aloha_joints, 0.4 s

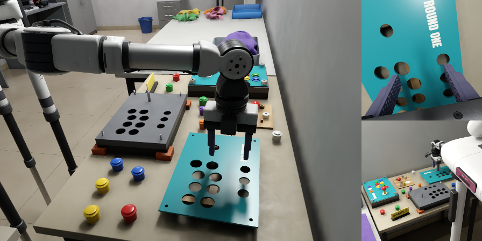R joints 31 95 -102 53 -79 84 -74, 910 -55 79, -1 -1 -100, 100 9 -1, 68. Torso joints 610. Base. Camera 1004 -554 480, -33 78 -52, 93 35 -7
[0.533, 1.663, -1.784, 0.932, -1.372, 1.469, -1.285, 0.62, 0.610, 0.000, 0.000, 0.000]

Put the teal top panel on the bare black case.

[0.532, 1.622, -1.800, 0.931, -1.395, 1.419, -1.291, 0.62, 0.610, 0.000, 0.000, 0.000]
